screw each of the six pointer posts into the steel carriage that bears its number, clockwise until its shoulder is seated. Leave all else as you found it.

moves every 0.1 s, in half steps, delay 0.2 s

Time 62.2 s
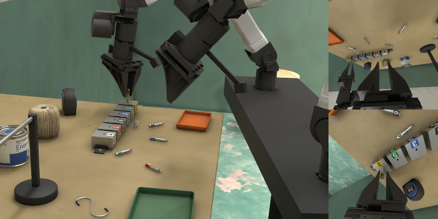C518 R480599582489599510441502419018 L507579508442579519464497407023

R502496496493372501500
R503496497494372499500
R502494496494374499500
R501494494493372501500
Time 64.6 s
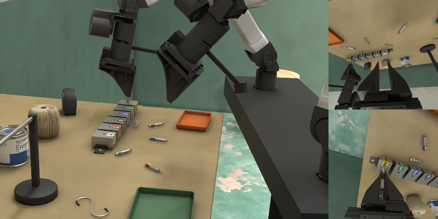C518 R480599583488599505473501404007 L507579508442579519464497407023

R503496503506626501500
R504496502506626501500
R505496498506626501500
R504496495504608500511
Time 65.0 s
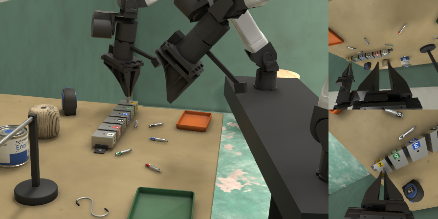C518 R480599583496599515413504450007 L507579508442579519464497407023

R500496500502530501500
R496496505499440502500
R496494498495386502500
R498494490495372502500
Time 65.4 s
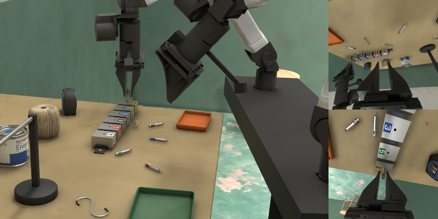C518 R481599583503598517400504493018 L507579508442579519464497407023

R499496493495370502500
R498496495494370504500
R498496495495372502500
R500496496495372502500
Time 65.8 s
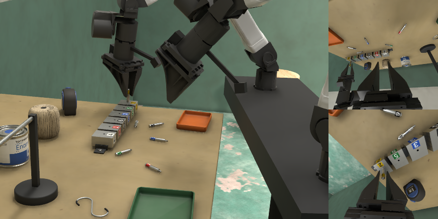C518 R480599582489599508450502413018 L507579508442579519464497407023

R504496495494372499500
R504496495494374499500
R504496495494370499500
R503496497494372499500
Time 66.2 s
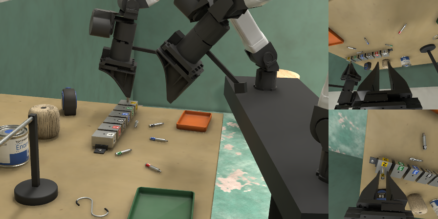C518 R481599582488599496524499403018 L507579508442579519464497407023

R502496496493370501500
R502496496493372501500
R502494494493374501500
R503494497494372499500
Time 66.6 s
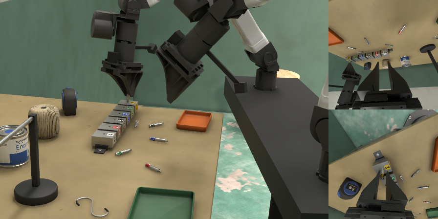C518 R481599582497599485590496457018 L507579508442579519464497407023

R503494503494372499500
R499492506494384499500
R499492502496422500500
hold
